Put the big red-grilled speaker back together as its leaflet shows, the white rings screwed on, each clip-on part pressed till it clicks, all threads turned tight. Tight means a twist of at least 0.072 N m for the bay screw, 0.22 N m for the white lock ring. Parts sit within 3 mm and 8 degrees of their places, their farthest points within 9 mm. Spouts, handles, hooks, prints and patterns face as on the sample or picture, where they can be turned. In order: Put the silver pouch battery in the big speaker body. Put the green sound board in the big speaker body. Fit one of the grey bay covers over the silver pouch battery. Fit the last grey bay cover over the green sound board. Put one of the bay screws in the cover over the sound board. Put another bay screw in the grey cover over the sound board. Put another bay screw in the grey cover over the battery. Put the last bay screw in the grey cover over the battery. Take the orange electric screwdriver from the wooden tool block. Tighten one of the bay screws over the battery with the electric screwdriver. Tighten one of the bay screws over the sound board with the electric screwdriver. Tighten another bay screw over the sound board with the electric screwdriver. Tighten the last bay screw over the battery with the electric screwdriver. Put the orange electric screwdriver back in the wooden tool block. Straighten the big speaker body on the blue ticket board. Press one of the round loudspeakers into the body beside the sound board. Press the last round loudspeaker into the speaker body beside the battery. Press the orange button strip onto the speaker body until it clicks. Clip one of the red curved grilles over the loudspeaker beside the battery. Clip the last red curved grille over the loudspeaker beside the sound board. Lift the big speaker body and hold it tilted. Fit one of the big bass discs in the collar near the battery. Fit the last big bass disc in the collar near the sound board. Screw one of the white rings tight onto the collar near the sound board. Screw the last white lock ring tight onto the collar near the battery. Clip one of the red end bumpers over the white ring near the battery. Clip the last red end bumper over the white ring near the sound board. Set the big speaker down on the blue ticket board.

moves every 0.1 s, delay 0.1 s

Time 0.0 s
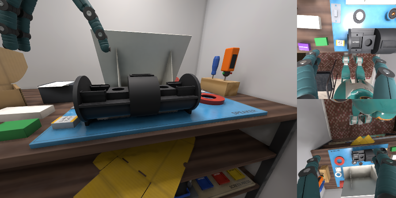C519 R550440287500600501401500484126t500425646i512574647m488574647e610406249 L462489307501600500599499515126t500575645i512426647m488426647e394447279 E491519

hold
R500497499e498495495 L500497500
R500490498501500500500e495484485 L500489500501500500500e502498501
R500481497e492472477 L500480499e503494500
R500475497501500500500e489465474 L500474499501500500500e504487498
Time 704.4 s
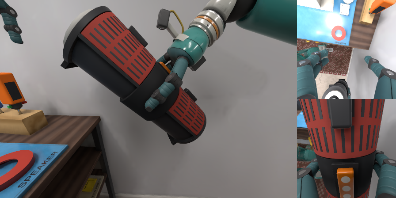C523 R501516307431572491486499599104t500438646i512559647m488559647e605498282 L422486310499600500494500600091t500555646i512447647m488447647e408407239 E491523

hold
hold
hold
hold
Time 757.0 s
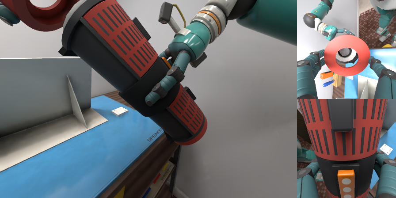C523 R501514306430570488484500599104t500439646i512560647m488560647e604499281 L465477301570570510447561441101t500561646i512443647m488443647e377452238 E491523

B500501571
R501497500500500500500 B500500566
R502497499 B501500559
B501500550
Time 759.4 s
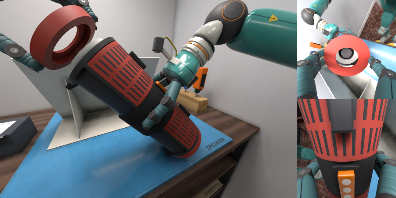C523 R499526307432573489484500599104t500439646i512560647m488560647e603504280 L467493302570570511450559437101t500561646i512443647m488443647e376459239 E491523

L504504500
hold
hold
L500500500
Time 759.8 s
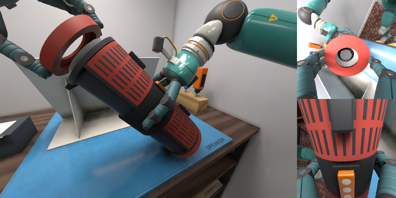C523 R499526307432573489484500599104t500439646i512560647m488560647e603504280 L468494302570570511450560437101t500561646i512443647m488443647e376459240 E491523

hold
L502502502499500500500
L505504504499500501500
L507505503
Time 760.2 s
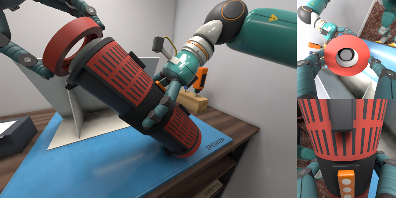C523 R499526307432573489484500599104t500439646i512560647m488560647e603504280 L469495303570571510450559436101t500561646i512443647m488443647e377460242 E491523

L506505501e503498504
L505505500
L504504500
L503503500
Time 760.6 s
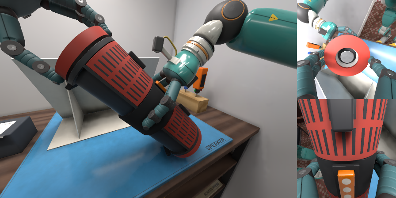C523 R499526307432573489484500599104t500439646i512560647m488560647e603504280 L471497304569571510450558436101t500561646i512443647m488443647e379460244 E491523

hold
Rt500536499i500466500
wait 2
L502502500
L504504500
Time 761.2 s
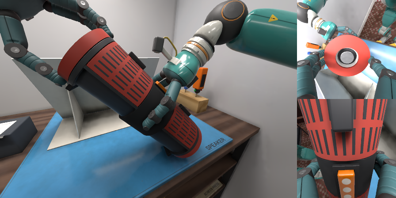C523 R499526307432573489484500599104t500439646i512560647m488560647e603504280 L472498304569571510449558436101t500561646i512443647m488443647e379460244 E491523

L506505500
L507506500
L507508500
Rt500537499i500468500 L508509500
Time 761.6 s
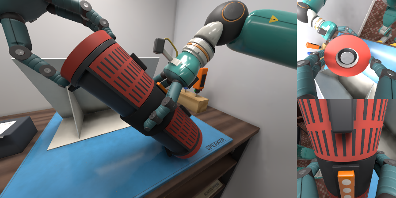C523 R500527307433573489484500599104t500439646i512560647m488560647e603504280 L473498304569571511450559437101t500561646i512443646m488444646e379461245 E491523

L509510500
L510510499
L510510499
L510510499
